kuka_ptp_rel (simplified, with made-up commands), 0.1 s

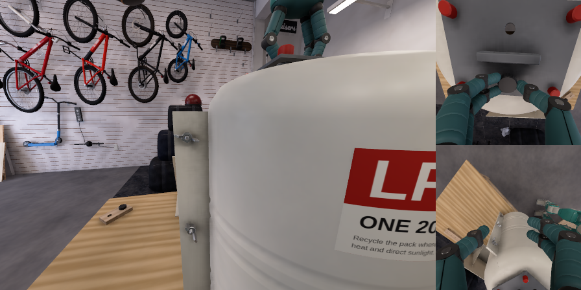R joints 118 54 -69 59 -79 113 27, 564 -229 1190, 1 1 -100, -99 -12 -1, 60, tips 0 -39 146, 12 38 146, -12 37 147. L joints 117 51 -70 80 108 -103 12, 509 105 1150, 2 -4 -100, -69 72 -4, 22, tips 0 20 145, 12 -19 146, -12 -18 146. Torso joints 462. Base. Head 34 12. Camera 184 53 1063, 81 55 -21, 56 -83 0

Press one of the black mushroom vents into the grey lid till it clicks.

R: GRIP(59.7)
L: PTP_REL {A1 -0.23, A2 0.05, A3 -0.02, A4 0.24, A5 -0.12, A6 0.21, A7 0.07}
L: GRIP(6.6)
